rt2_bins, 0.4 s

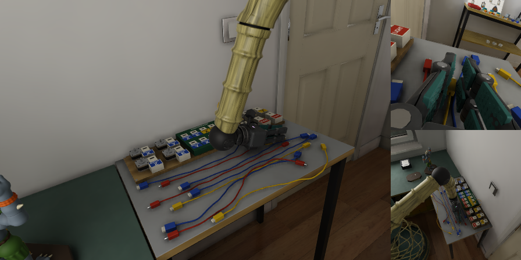R 639 -224 756, -18 -95 -24, -98 19 0, 13. Base. Camera 182 390 1174, 76 -46 -46, -56 -82 -11

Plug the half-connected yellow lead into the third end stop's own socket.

0 130 128 126 128 128 128 225 128 128 128
